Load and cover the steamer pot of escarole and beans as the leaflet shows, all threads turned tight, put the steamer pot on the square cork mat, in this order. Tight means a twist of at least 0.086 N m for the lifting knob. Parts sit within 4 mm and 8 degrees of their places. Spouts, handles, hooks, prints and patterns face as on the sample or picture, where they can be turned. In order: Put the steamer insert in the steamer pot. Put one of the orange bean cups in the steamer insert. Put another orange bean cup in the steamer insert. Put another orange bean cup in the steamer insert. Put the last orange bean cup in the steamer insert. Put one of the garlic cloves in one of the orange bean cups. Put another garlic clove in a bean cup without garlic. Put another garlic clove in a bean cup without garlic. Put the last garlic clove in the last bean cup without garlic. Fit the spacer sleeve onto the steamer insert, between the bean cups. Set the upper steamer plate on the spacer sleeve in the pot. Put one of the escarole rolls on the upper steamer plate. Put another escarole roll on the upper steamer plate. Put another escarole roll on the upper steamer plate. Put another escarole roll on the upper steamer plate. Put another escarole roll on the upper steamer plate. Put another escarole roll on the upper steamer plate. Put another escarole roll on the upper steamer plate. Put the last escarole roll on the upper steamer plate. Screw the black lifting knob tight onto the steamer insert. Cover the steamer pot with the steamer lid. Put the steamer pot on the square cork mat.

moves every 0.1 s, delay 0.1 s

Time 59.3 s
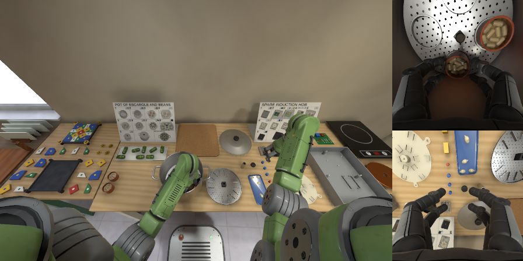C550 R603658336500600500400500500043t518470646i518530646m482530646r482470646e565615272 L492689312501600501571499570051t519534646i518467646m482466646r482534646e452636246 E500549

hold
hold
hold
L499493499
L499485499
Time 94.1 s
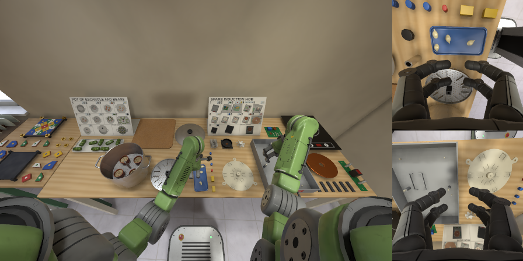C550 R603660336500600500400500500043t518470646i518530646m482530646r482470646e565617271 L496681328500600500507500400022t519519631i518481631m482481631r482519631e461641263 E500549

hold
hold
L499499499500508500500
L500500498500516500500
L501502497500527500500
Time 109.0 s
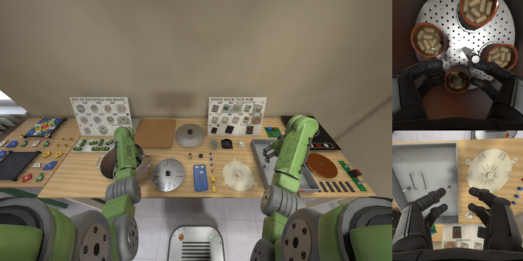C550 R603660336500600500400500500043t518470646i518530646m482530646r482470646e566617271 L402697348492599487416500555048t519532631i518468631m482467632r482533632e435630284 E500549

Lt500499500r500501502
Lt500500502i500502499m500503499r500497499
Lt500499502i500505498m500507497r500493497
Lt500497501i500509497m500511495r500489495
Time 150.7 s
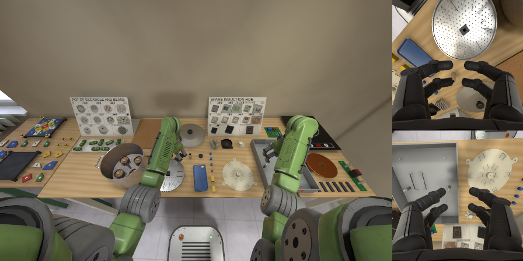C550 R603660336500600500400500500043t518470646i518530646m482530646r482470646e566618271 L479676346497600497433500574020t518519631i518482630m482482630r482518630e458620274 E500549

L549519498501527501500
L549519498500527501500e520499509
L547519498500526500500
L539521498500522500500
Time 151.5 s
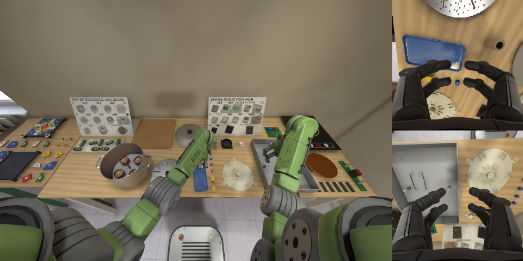C550 R602660336500600500400500500043t518470646i518530646m482530646r482470646e565618271 L506693346493600498479500598022t518519631i518481631m482481631r482519631e471622280 E500549

hold
hold
hold
hold
hold
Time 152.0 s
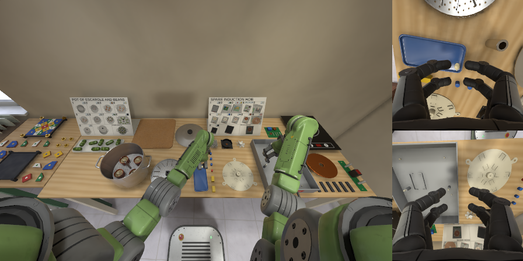C550 R603660336500600500400500500043t518470646i518530646m482530646r482470646e565618271 L506693346493600499479500598022t518519631i518481631m482481631r482519631e471622280 E500549

L498500500
hold
L498499499
hold
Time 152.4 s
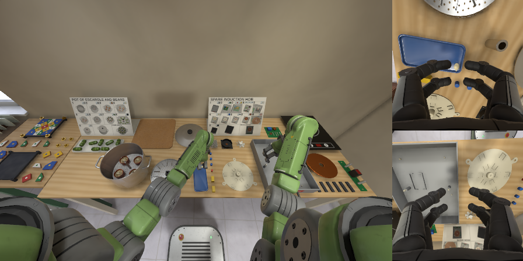C550 R603660336500600500400500500043t518470646i518530646m482530646r482470646e565618271 L505693346493600499479500598022t518519631i518481631m482481631r482519631e471622280 E500549

hold
hold
L499506498500499500500
L499513497500498500500
L499520495500497500500
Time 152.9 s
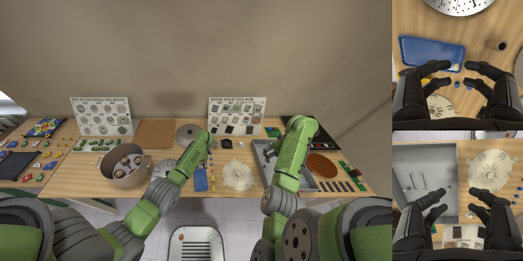C550 R603660336500600500400500500043t518470646i518530646m482530646r482470646e565618271 L505696345493600499477500597022t518519631i518481631m482481631r482519631e471623280 E500549

L499523495500497500500
L499521496500498500500
L500516497
L500510497500499499500
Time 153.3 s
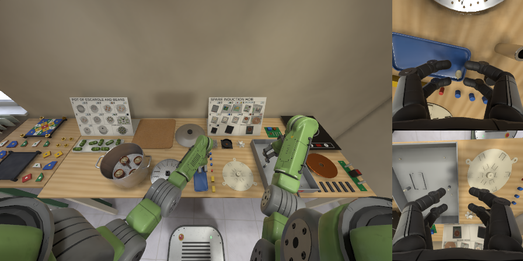C550 R603660336500600500400500500043t518470646i518530646m482530646r482470646e565618271 L505704344493600498474500597022t518519631i518481631m482481631r482519631e472626280 E500549

L499507497
L499505498
L500504498
hold
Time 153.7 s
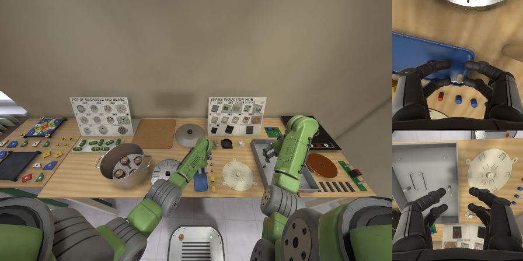C550 R603660336500600500400500500043t518470646i518530646m482530646r482470646e565618271 L506708343493600498473500596022t518519631i518481631m482481631r482519631e472627280 E500549

L499500499
L499500499t500496500i500503500m500503500r500497500
Lt500494500i500505500m500505500r500495500
Lt500494500i500505500m500505500
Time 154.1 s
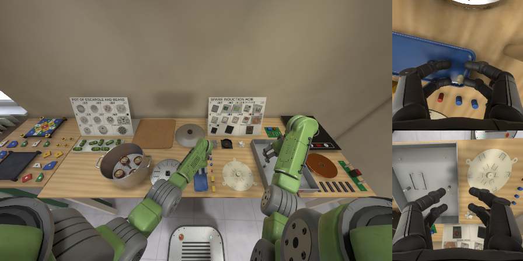C550 R603660336500600500400500500043t518470646i518530646m482530646r482470646e565618271 L506708343493600498473500596014t518515631i518484631m482484631r482516630e472627280 E500549

Li500505500m500505500r500495500
Lt500497500i500505500m500505500r500495500
Li500505500m500505500r500495500
Lt500497500i500505500m500501500r500500501
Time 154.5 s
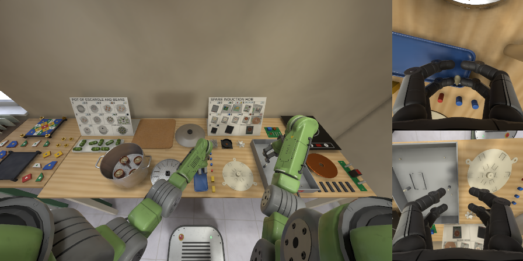C550 R603660336500600500400500500043t518470646i518530646m482530646r482470646e565618271 L506708343493600498473500596006t518511631i518489631m482487631r482513631e472627280 E500549

Lt500496500i500505500r500500499
Lt500496500i500505500m500500499r500500499
Lt500496500i500504500
L499499499t500496500
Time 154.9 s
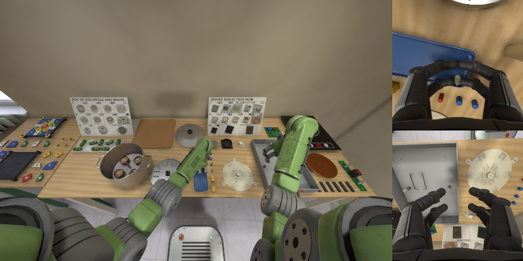C550 R603660336500600500400500500043t518470646i518530646m482530646r482470646e565618271 L506708343493600498473500596000t518508631i518494631m482487631r482513631e472627280 E500549

L499495499t500500499i500503498m500504499r500497499
L499490499t500500498m500504498
L499482499t500499498i500504497m500505498r500496498
L499475499
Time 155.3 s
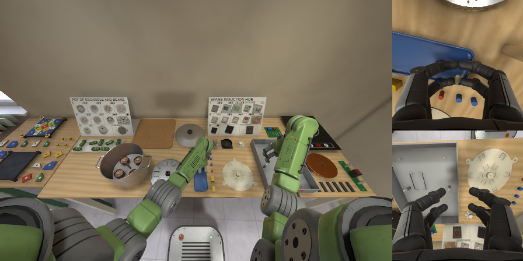C550 R603660336500600500400500500043t518470646i518530646m482530646r482470646e565618271 L506704343494600498473500596000t518508630i518495631m482488631r482513631e471627279 E500549

L499477499
L499485498
L499492499
hold
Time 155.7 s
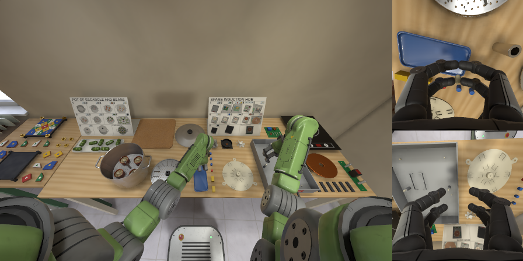C550 R603660336500600500400500500043t518470646i518530646m482530646r482470646e565618271 L506697343494600498473500596000t518507630i518495630m482488631r482513631e471625278 E500549

hold
hold
L499493499
L497484499500501500500
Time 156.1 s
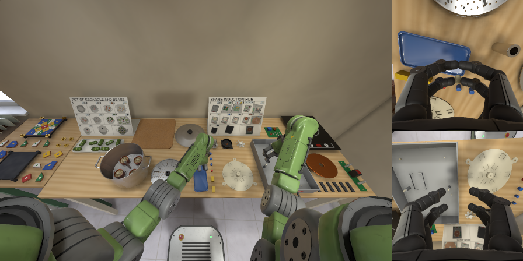C550 R603660336500600500400500500043t518470646i518530646m482530646r482470646e565618271 L506695343494600498474500596000t518507630i518495630m482488631r482513631e471624278 E500549

L489473498500502500500
L480466497500503500500
L466468495500505500500e484487488
L455473494500507500500
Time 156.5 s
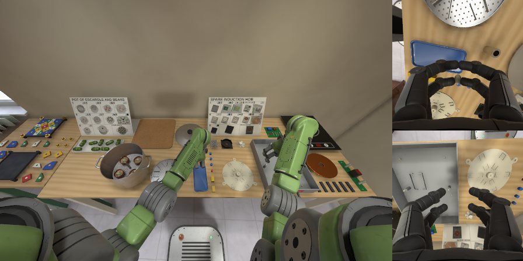C550 R602660336500600500400500500043t518470646i518530646m482530646r482470646e565618271 L495682342494600499480500598000t518507630i518495630m482488631r482513631e466620274 E500549

L449478493500508500500
L448480494500509501500
L448481494499509501500t500499499e483497487
L447481494499509501500e485502489
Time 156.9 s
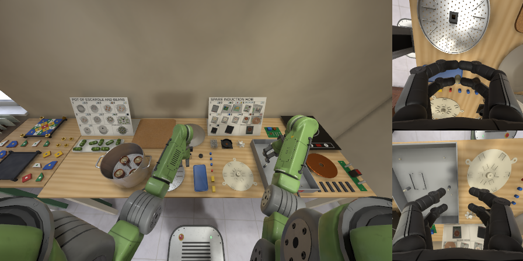C550 R603659336500600500400500500043t518470646i518530646m482530646r482470646e566617272 L473673340494600500493500600000t518508630i518495630m482488631r482513631e457618267 E500549

L447482494499509501500e486504490
L447483494500509501500e487502492
Re500499501 L446485494500508501500i500502499e488501493
Re500498500 L445488493500509501500e489502496
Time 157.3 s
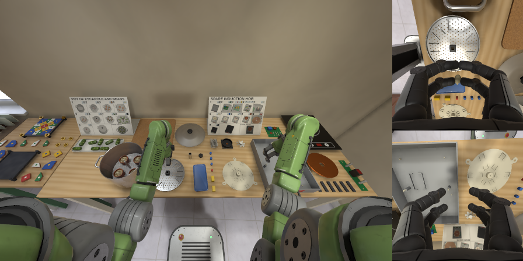C550 R603658336500600500400500500043t518470646i518530646m482530646r482470646e566617272 L450665338494600501505499600000t518508630i518495630m482488631r482513631e451618262 E500549

L444493493499509501500e489501497
L444496493499509501500
L445498494500509501500
L445500494500509501500
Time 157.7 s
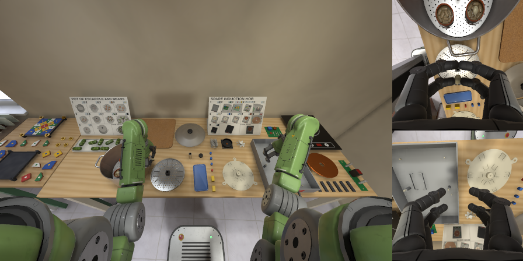C550 R603659336500600500400500500043t518470646i518530646m482530646r482470646e566616272 L430663336494600501518500598000t518508630i518495630m482488631r482513631e447618261 E500549

L445500493500509501500
L446500493500509501500
L451505494500508501500
L460512495500507501500
